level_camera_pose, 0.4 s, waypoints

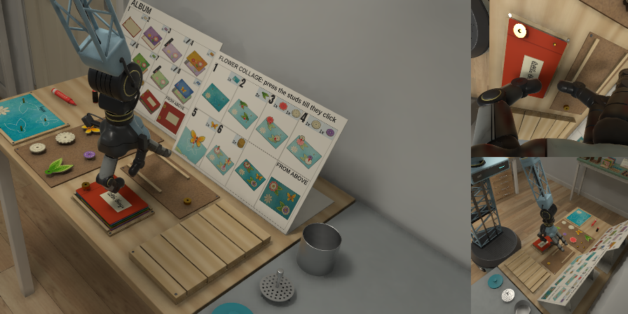R -181 783 957, 4 100 6, 48 -8 87, 27, tips 0 -26 158, 30 124 157, 0 24 161, -30 122 159. Base. Camera 1666, 6 59 81, 100 -10 0
R455696489504600506548492587027t500500500i500500500m500500500r500500500 B500500500

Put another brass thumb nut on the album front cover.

R485698489500600507502493600027r500504497
